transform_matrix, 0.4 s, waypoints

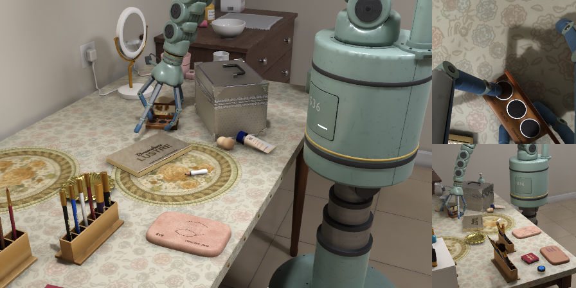R 461 -402 23, 27 -12 -95, -87 39 -30, 61, tips 0 -15 184, 104 -34 188, 27 37 191, -29 40 191, -117 -38 183. Camera 782 927 623, -33 -83 -45, -93 36 1
matrix: -0.404 -0.872 0.275 0.461 -0.915 0.386 -0.119 -0.402 -0.002 -0.300 -0.954 0.023; gripper: 0.061; thumb: 0.000 -0.015 0.184; index: 0.104 -0.034 0.188; middle: 0.027 0.037 0.191; ring: -0.029 0.040 0.191; little: -0.117 -0.038 0.183

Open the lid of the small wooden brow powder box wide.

matrix: -0.458 -0.818 0.348 0.457 -0.889 0.422 -0.179 -0.402 0.000 -0.391 -0.920 0.025; gripper: 0.046; thumb: 0.000 -0.014 0.184; index: 0.103 -0.034 0.189; middle: 0.011 0.019 0.186; ring: -0.012 0.021 0.187; little: -0.120 -0.039 0.181
